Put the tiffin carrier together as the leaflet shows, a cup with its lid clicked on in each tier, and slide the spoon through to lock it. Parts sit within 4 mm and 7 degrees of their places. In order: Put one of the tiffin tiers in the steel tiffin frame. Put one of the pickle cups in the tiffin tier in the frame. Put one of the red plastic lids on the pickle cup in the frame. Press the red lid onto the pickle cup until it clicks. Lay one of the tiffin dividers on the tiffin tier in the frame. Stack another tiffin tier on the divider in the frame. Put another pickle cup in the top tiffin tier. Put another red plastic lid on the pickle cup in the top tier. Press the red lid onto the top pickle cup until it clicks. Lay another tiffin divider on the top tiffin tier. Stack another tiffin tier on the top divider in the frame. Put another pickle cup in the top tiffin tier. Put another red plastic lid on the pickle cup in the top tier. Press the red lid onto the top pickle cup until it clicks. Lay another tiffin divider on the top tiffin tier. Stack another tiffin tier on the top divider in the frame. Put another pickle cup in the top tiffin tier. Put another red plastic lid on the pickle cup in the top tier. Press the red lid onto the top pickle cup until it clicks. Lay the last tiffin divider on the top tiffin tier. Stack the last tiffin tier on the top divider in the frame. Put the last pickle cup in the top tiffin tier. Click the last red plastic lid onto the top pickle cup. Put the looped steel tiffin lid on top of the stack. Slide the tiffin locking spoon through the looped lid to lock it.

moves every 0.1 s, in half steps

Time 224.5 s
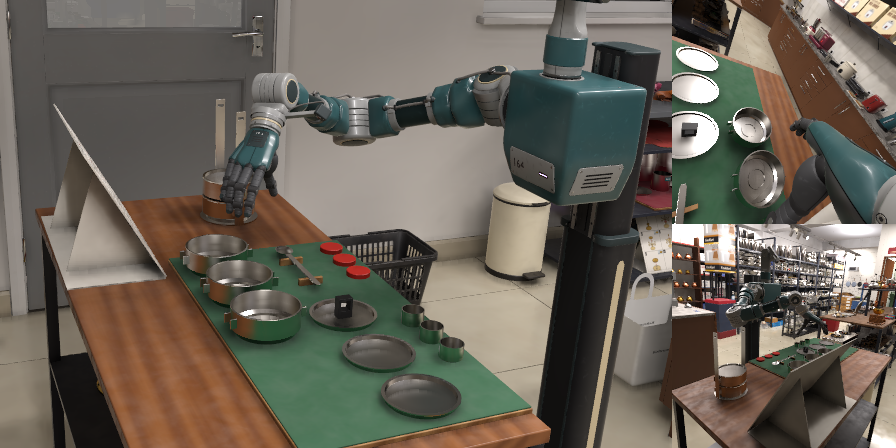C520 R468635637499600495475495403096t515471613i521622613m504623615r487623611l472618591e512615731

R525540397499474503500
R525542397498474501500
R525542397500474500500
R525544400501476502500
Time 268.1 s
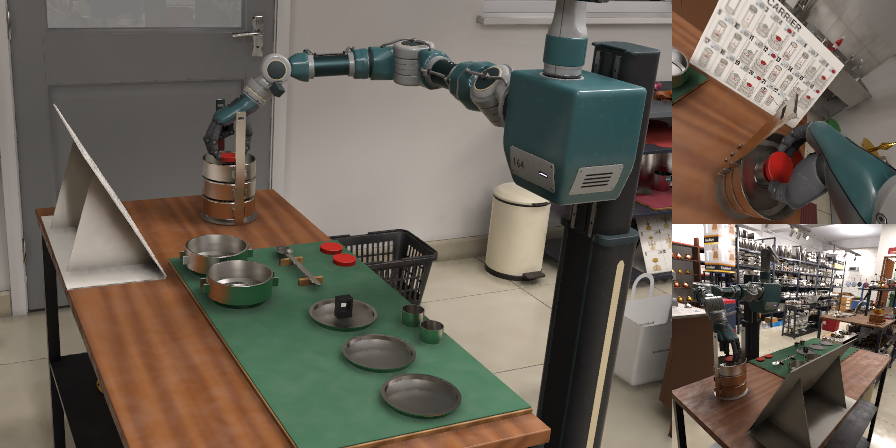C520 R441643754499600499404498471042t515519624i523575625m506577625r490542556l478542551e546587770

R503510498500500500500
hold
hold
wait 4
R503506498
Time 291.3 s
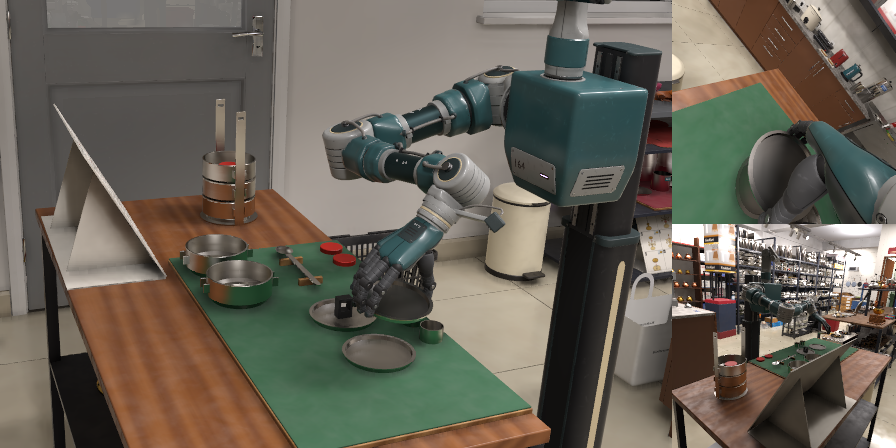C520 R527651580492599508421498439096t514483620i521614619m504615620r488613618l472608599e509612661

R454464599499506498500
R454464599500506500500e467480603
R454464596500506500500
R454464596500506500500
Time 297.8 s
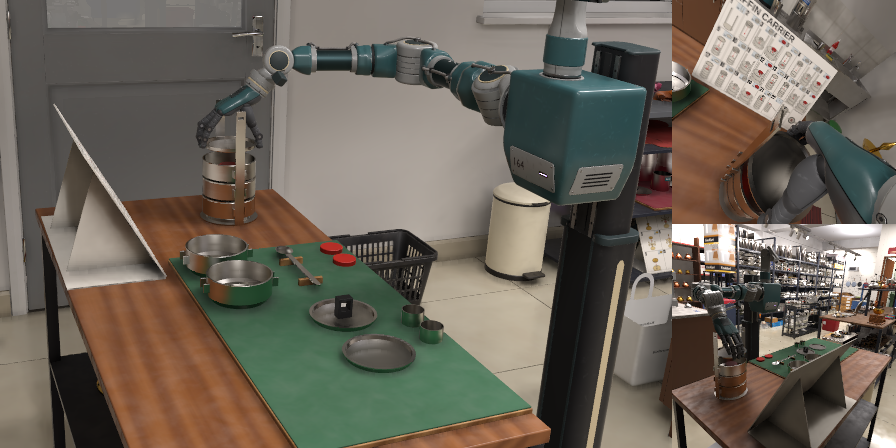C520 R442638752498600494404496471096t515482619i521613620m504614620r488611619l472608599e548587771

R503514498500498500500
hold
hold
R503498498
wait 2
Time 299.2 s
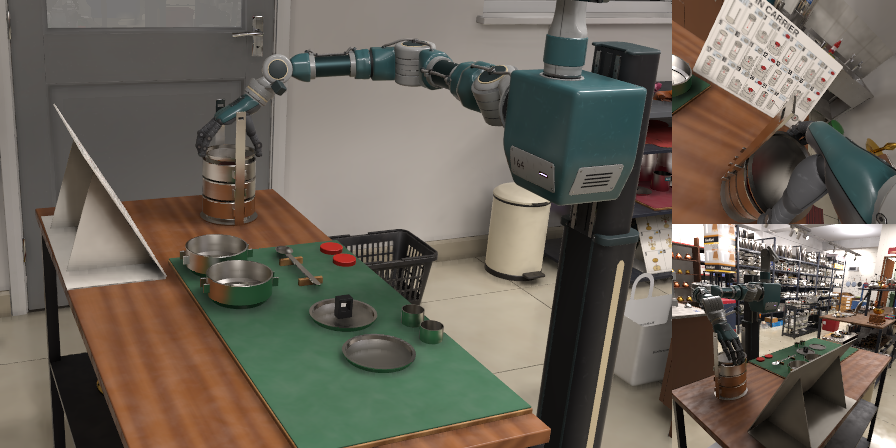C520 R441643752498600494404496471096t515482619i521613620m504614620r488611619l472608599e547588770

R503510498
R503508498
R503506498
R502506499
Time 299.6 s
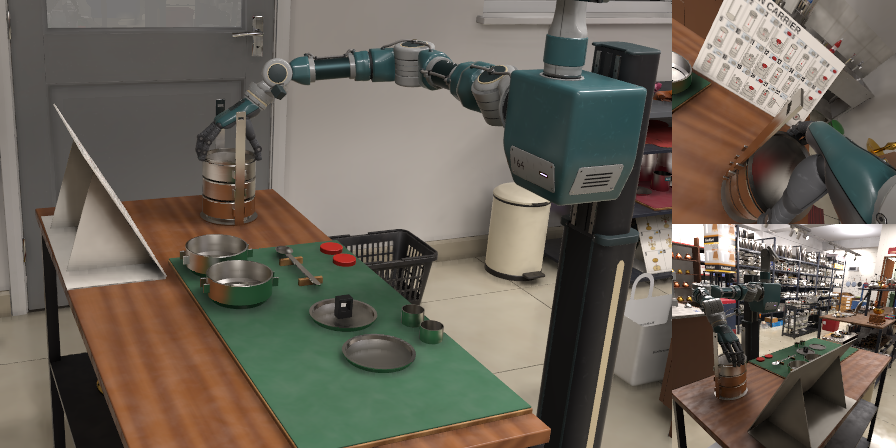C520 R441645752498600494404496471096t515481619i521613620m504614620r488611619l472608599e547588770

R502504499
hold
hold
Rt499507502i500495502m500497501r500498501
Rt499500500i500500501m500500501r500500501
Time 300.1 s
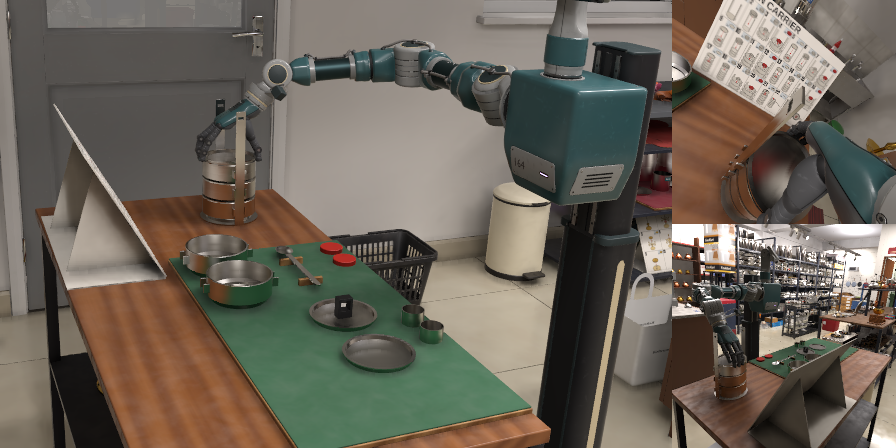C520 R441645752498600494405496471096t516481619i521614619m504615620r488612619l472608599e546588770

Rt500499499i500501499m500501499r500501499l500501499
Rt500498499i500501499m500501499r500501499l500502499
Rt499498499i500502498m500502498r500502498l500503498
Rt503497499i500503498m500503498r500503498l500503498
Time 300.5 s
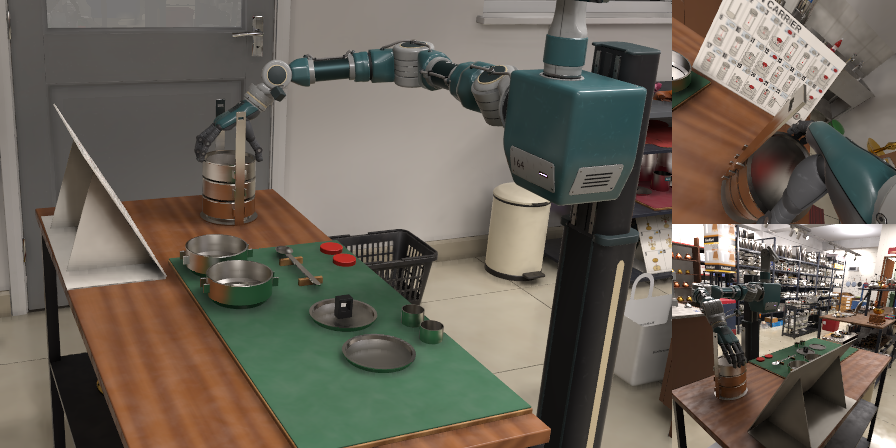C520 R441646752498600494405496471096t515478618i521616618m504617618r488614618l471611597e546588770

Rt501497498r500503498l500503498
R503498498t499497498r500505497l500504497
Rt495498498i500501499r500505497l500504496
Rt499499499
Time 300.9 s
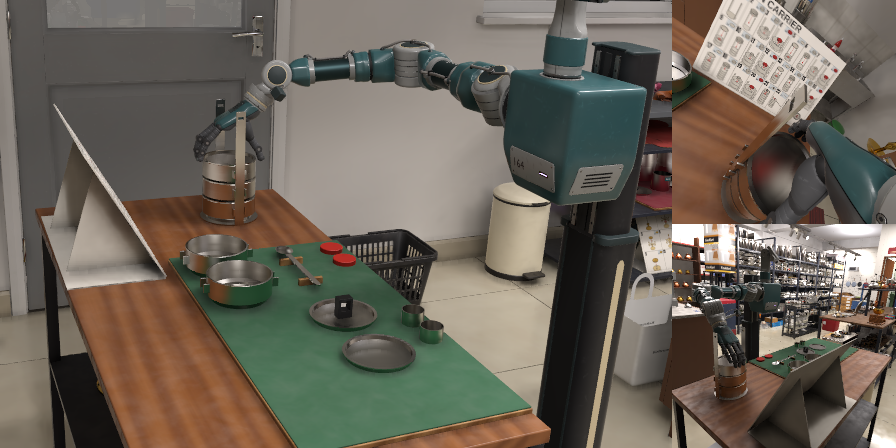C520 R441646752498600494405496471096t514475616i521618616m504619617r487620614l472615594e546588770

R503490498
R503478498i500501500m500501500l500502498
R502472499
R502472499
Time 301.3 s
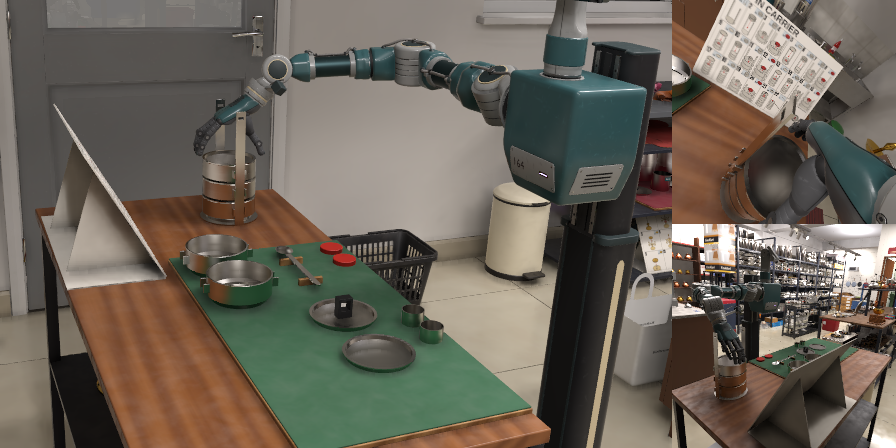C520 R441642752498600494405496471096t515475615i521619616m504620617r487621614l472614595e547588770

R502478499
R503486498
R503492498
hold
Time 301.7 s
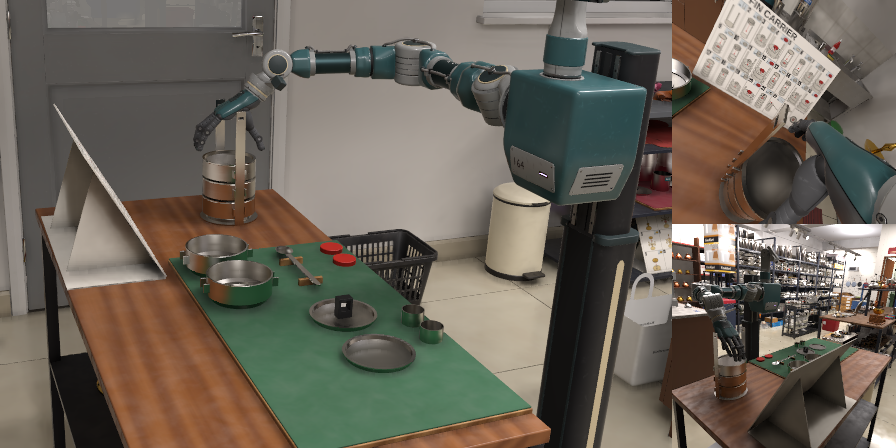C520 R441639752498600494405496470096t515475615i521619616m504620617r487621614l472614595e547588770

hold
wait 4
R502476499
R502450499
R503420498
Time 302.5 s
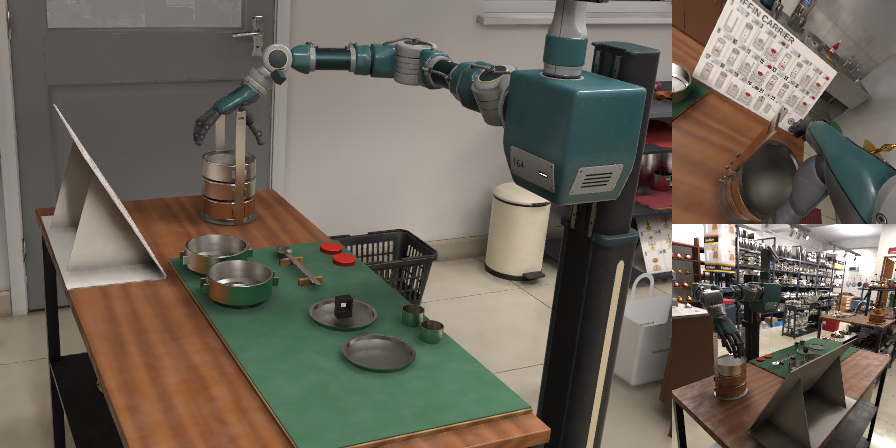C520 R441635752498600494405496470096t515475615i521619616m504620617r487621614l472614595e547587770

R503400498
R502390496
R503394489t500497498i500502498m500502498r500502498l499504497
R507414468500492500500t500496497i500503497m500503497r500503497
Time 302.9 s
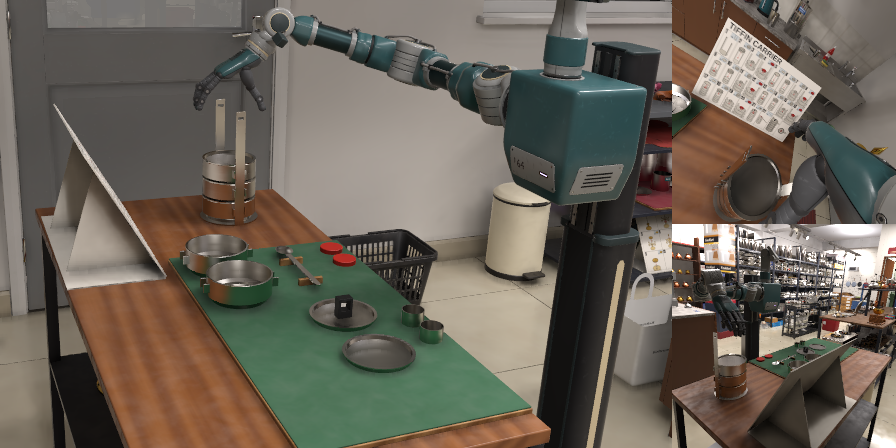C520 R441613752498600494405496470096t515474615i521620616m504620617r487621613l472615594e544588769

R512438445501484502500t500497498l499504496
R514468417501476502500
R518488397501472502500
R520498388500468500500
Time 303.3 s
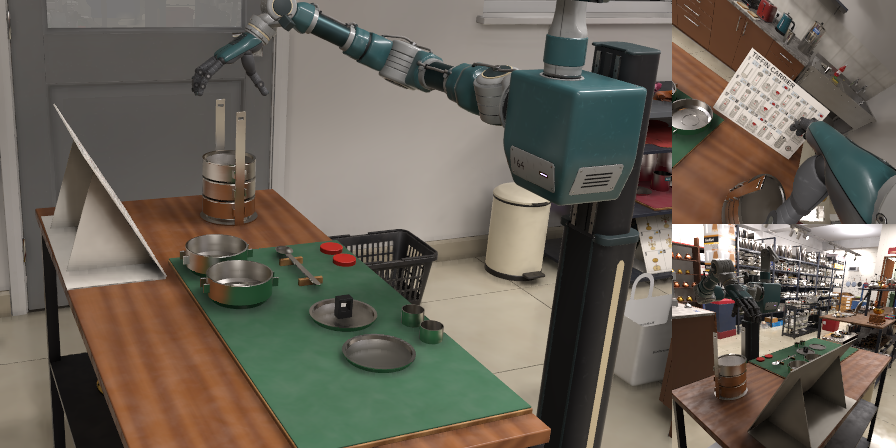C520 R444605736497600494411495456096t515471613i521622613m504623614r487623611l471619590e540589767

R520500388500468500500
R520504391500470500500
R519510394501470502500
R517514414498476501500e478508485
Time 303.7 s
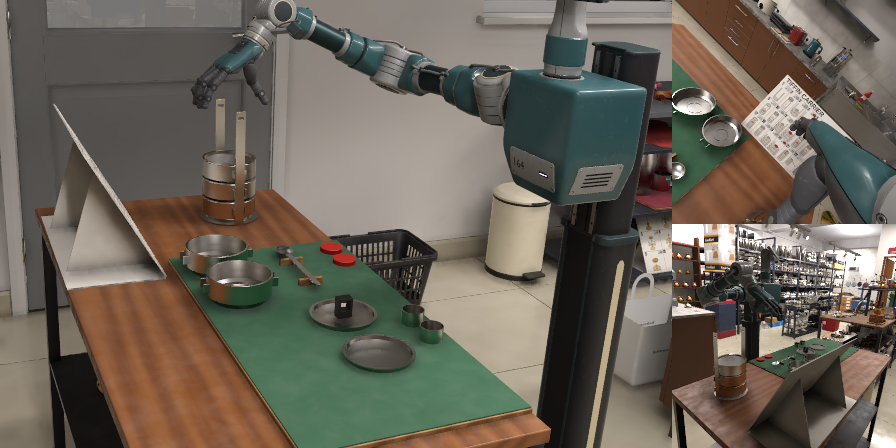C520 R448606713498600495423495436096t515471613i521622613m504623614r487624611l471619590e534591763

R513516435498482501500e485502490
R509516453500486500500
R510516457500488500500
R512526442498484501500
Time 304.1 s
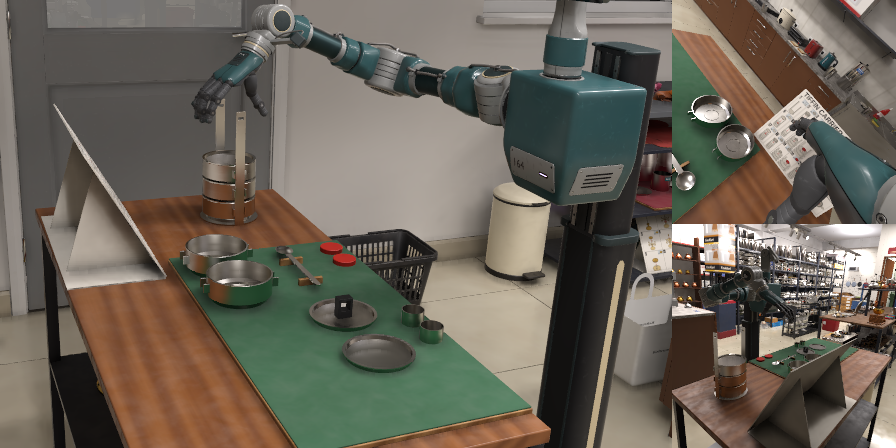C520 R450610701499600494431495428096t515471613i521622613m504623614r487624611l471619590e532592760

R515538422499478503500
R518548408501474502500
R518552404501472502500
R517554402500472500500
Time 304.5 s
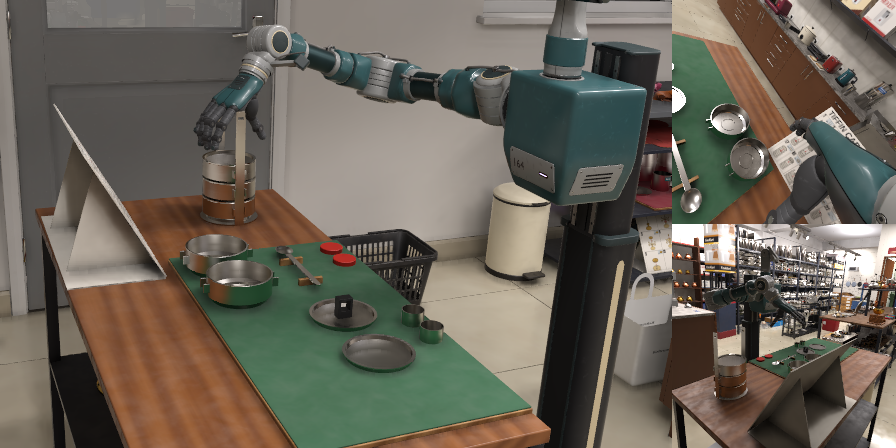C520 R453620683499600494445495417096t515471613i521622613m504623614r487624611l471619590e526597755

R518556404500474500500
R518556404499474503500
R519558406499472503500
R519556406501472502500e465528449
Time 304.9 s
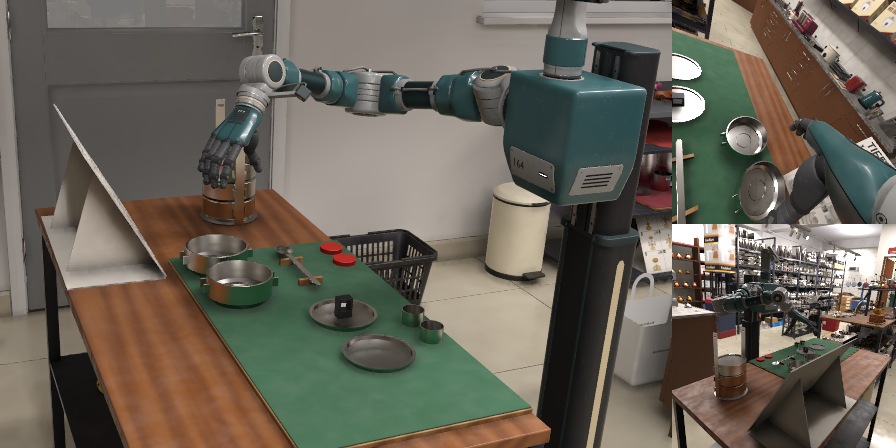C520 R456632663499600494463494407096t515471613i521622613m504623614r487624611l471619590e518604746

R516556405501474502500
R516556405501474502500
R518560408498474501500
R516562421498478501500
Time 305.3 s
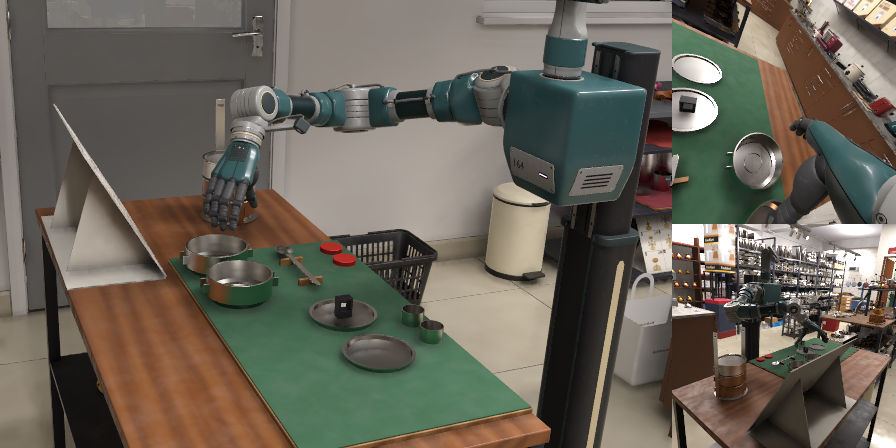C520 R459644643500600495482495402096t515471613i521622613m504623614r487624611l471619590e511610733

R513564439501482502500
R509560464501488502500
R506552483
R503534494498498501500
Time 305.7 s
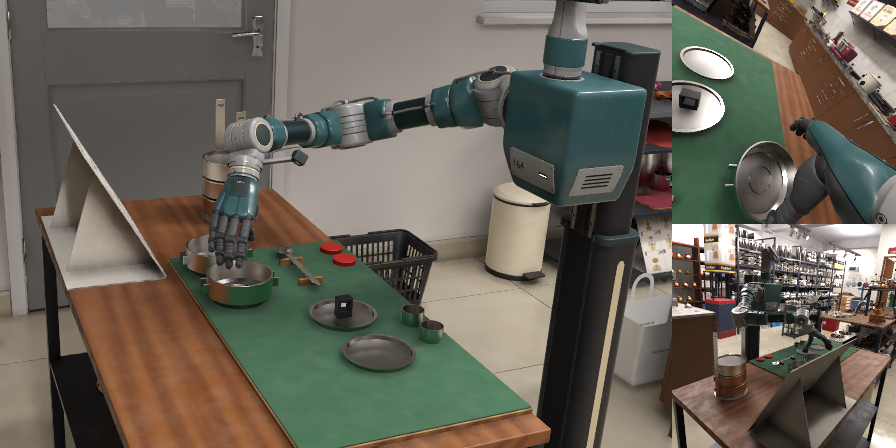C520 R460657634500600495491495401096t515471613i521622613m504623614r487624611l471619590e510616725

R504518495
hold
hold
hold
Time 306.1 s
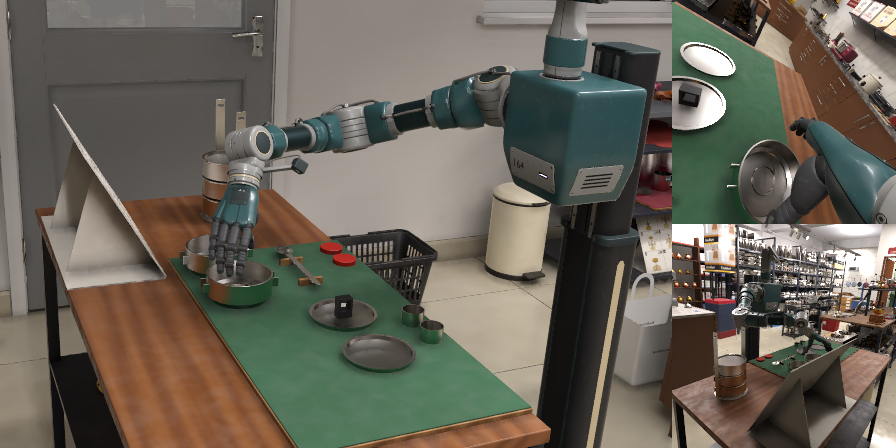C520 R461660634499600494491494401096t515471613i521622613m504623614r487624611l471619590e510618725

R503500501
hold
hold
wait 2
R502510503
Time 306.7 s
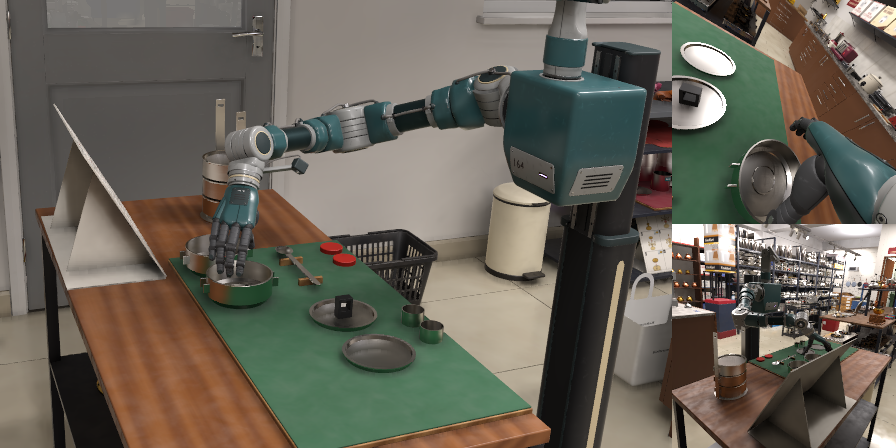C520 R461660634499600494491494401096t515471613i521622613m504623614r487624611l471619590e510618725

R503522505
R503528505500498500500
R504526502e502504499
R503524501
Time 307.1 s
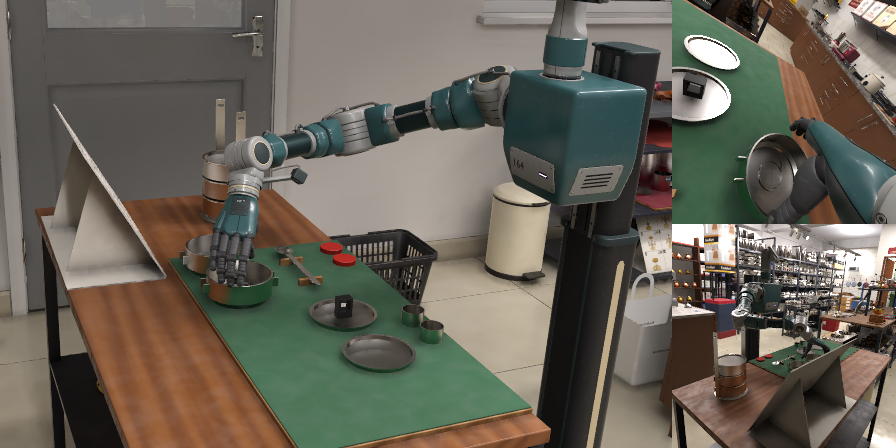C520 R461666635500600494492494400096t515471613i521622613m504623614r487624611l471619590e511619725

R502522499
hold
R503504498
hold
R503498501t500504503i500495504m500495504r500494504l501496504
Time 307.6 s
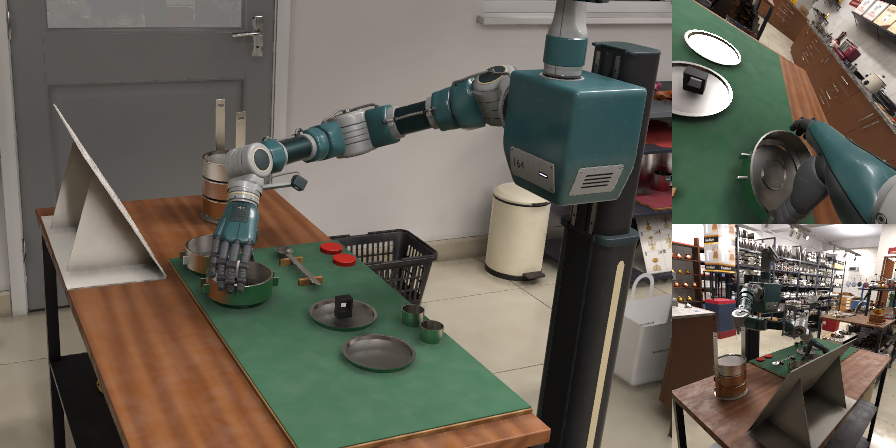C520 R461669635500600494492494400096t515471613i521622613m504623615r487623611l471619590e512620725

Rt500509506i500490508m500489508r500489508l501491508
Rt500510506i500488508m500488508r500488508l501490509
Rt500505504i500493504m500497502r500495503l500495504
Rt500502500i499498499m500501497
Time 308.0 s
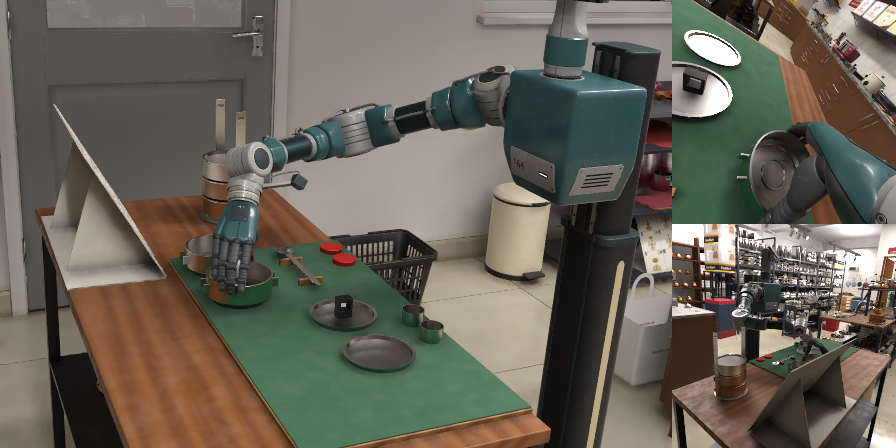C520 R461668635499600494492494400096t515476617i521615620m504615621r487613618l472609599e512620725

Rt500504500
Rt500512504i499488506m500490505r500499500l500498502
Rt499516506i500486507m500488506l500494504
Rt499516506i500485507l500494504
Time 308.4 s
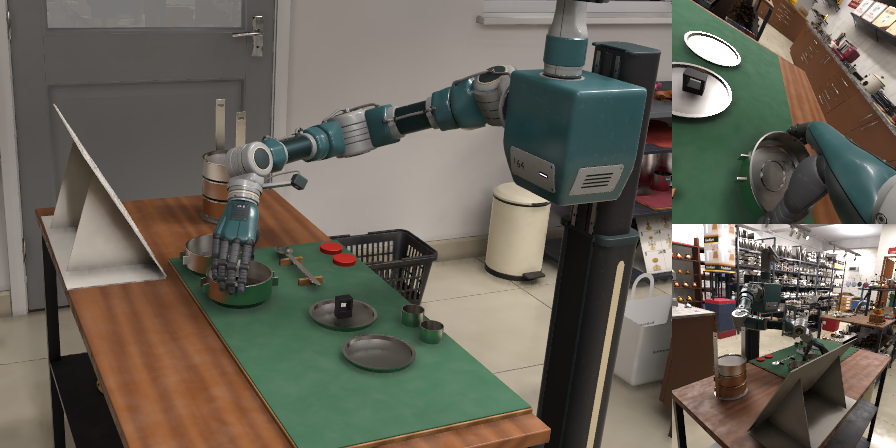C520 R461668635499600494492494401096t515478618i521614621m504613623r487612618l472604602e512620725

Rt500517505m500492502
Rt500519506
R503492501t500519505i499485505m500492502
R502470499t499520505i499483506m500491502
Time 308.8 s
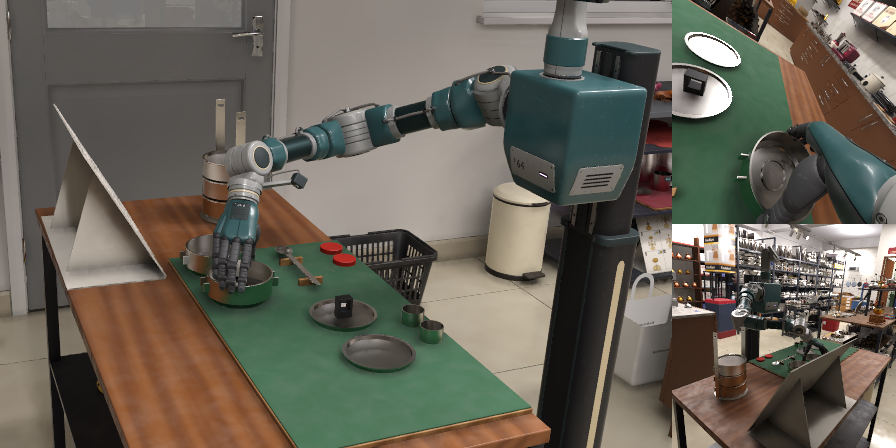C520 R461667635500600494492494401096t516481619i522614620m504614623r487613618l472601604e512620725

R501436502503502501500
R501406509501504502500t498520505i499481507m501488503r501497501
R497396527500510500500
R495402551500518500500t498522505i499480507m501487502
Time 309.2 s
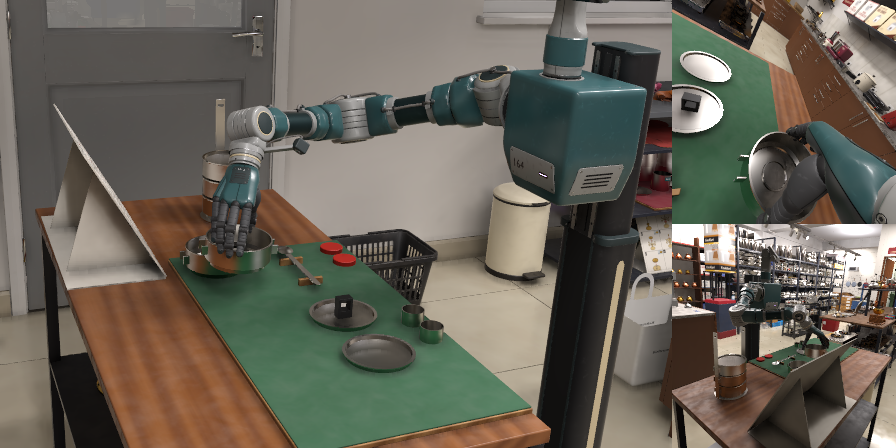C520 R460649639499600494487494401096t516481620i522614621m504614623r488612618l472601604e511614728

R491414572500526500500
R489424585502530499500t498525505r500496502e525458562
R487430589502532499500e529458562
R488434590500532500500t498527505i498479506r500495502e532460558
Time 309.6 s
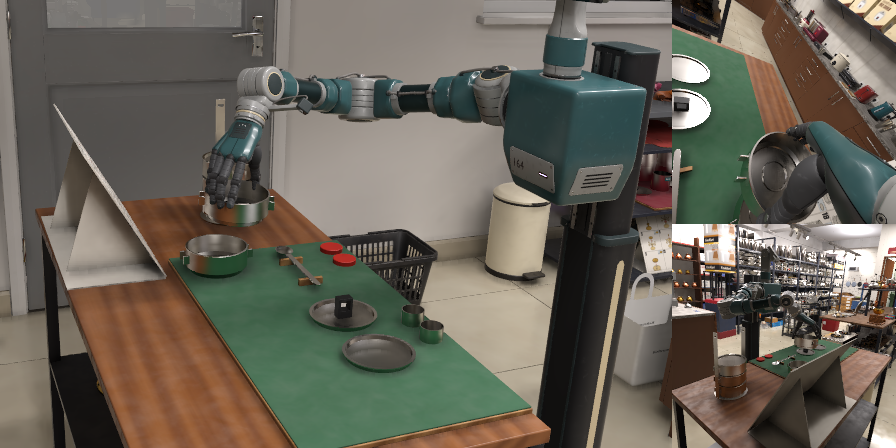C520 R457633657498600495465495406096t516482620i522614621m504614623r487612618l472601604e515605741

R488434590500532500500r501494502
R488434590500534500500
R488432590500534500500t497527505i498477507m501486502r501493503
R490434589502532499500
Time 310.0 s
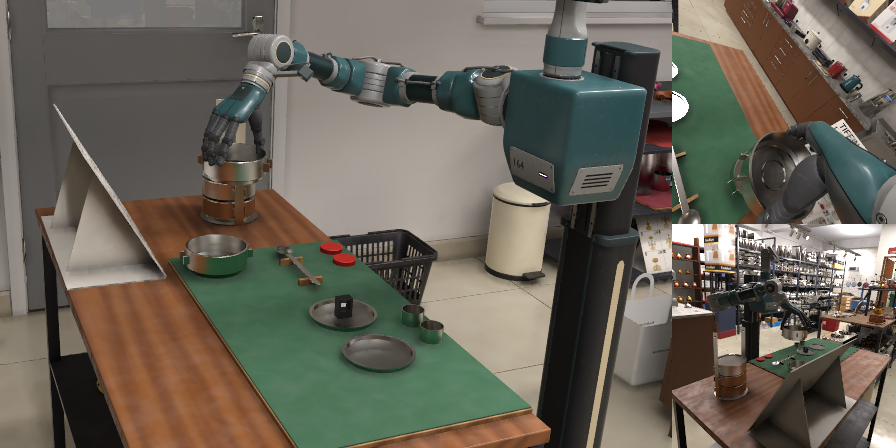C520 R454619677497600495444495418096t516482620i522614620m504615623r487613619l472601604e523598752

R488434590502532499500r501491503
R487436593500534500500
R488438595501534502500m502486502r501490503
R488442598501534502500
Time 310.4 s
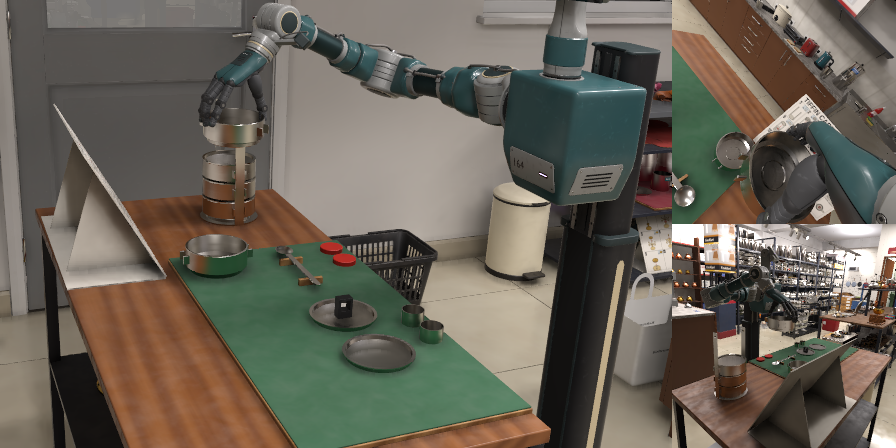C520 R451606697496600496425495434096t516482620i522614621m504615623r487612619l472601604e530593759

R486448599502536499500
R485458601502538499500t497526505m501487502
R486470603501538502500
R488482607501538502500
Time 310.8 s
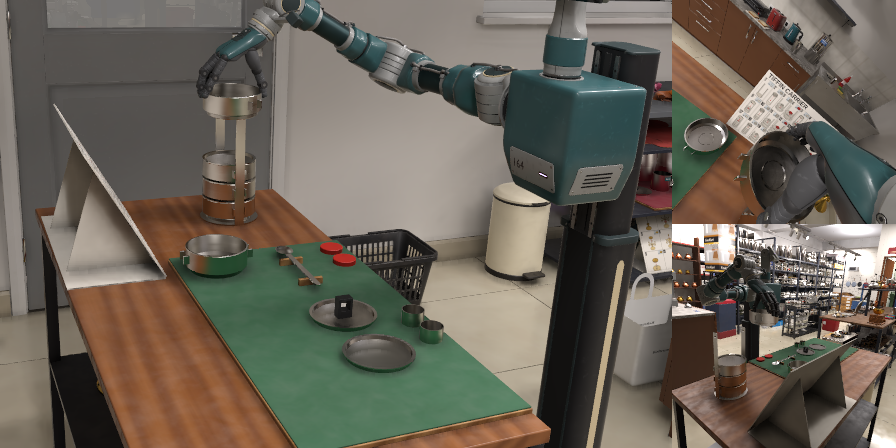C520 R447599719496600497410495457096t516482620i522614621m504615623r487612619l472601604e535590763

R488490607502538499500
R487496605502538499500t496525505i498478507m502487502r501489503
R485498601501536502500
R487498596501534502500
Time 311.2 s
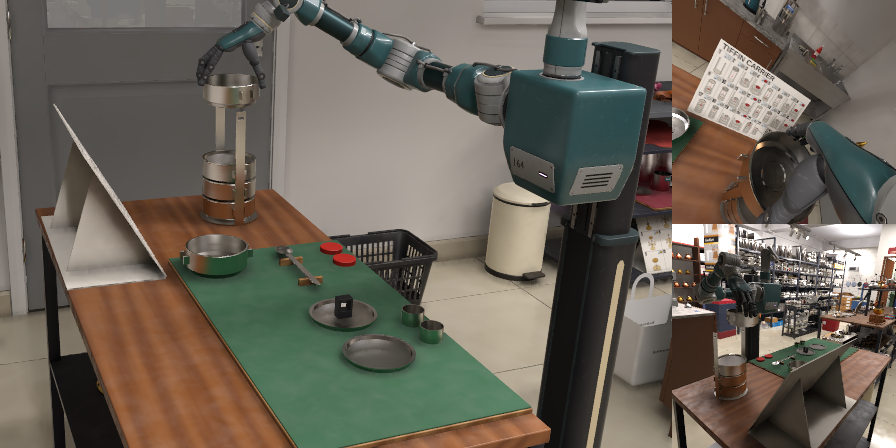C520 R443599742496600498402495483096t515481620i522614621m504614623r487611619l472601604e540588766

R491504579503528501500
R496518553502520499500
R500524528500512500500
R502518511
